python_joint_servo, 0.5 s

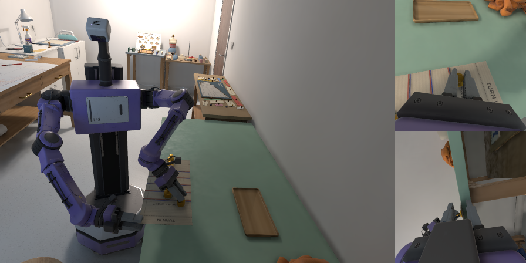R joints 76 6 59 38 70 -51 -34, 709 57 1, 45 89 0, 0 0 -100, 30. L joints 112 20 49 81 44 90 87, 660 235 46, 46 54 -70, 77 -64 0, 16. Torso joints 612. Base. Camera 1341 -47 715, -81 38 -45, 37 92 11
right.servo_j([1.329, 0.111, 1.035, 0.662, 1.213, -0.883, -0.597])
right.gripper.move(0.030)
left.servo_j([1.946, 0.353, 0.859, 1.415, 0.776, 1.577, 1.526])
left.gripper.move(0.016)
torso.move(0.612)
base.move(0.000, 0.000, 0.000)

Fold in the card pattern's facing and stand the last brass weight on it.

right.servo_j([1.376, 0.142, 1.038, 0.732, 1.213, -0.847, -0.610])
left.servo_j([1.941, 0.353, 0.860, 1.409, 0.781, 1.574, 1.521])
left.gripper.move(0.000)
